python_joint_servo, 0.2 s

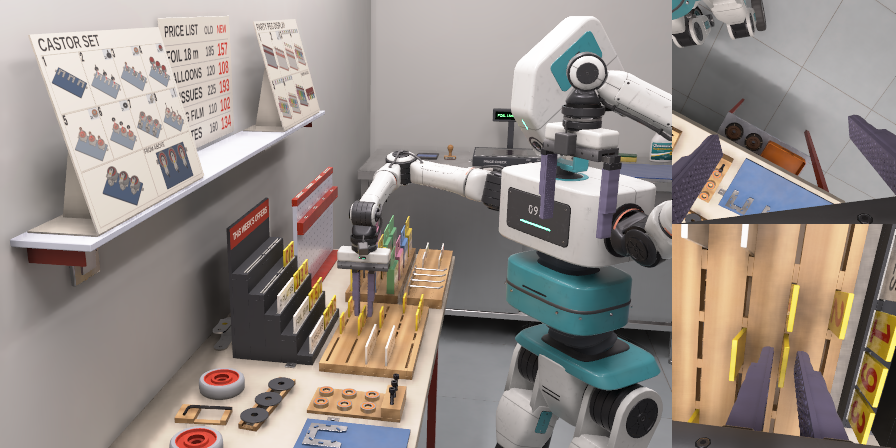R joints 103 69 -112 114 -90 79 -7, 404 -330 58, 0 0 -100, 78 -63 0, 22. L joints 163 49 -122 92 -44 116 -139, 330 300 444, 0 0 -100, 0 100 0, 128. Torso joints 379. Base. Camera 1277 1258 807, -43 -86 -27, -89 45 -1
right.servo_j([1.789, 1.197, -1.953, 1.989, -1.572, 1.371, -0.114])
right.gripper.move(0.022)
left.servo_j([2.852, 0.852, -2.123, 1.612, -0.762, 2.023, -2.423])
left.gripper.move(0.128)
torso.move(0.379)
base.move(0.000, 0.000, 0.000)

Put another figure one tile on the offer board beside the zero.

right.servo_j([1.788, 1.199, -1.952, 1.991, -1.573, 1.371, -0.115])
right.gripper.move(0.000)
left.servo_j([2.852, 0.853, -2.124, 1.614, -0.763, 2.021, -2.422])
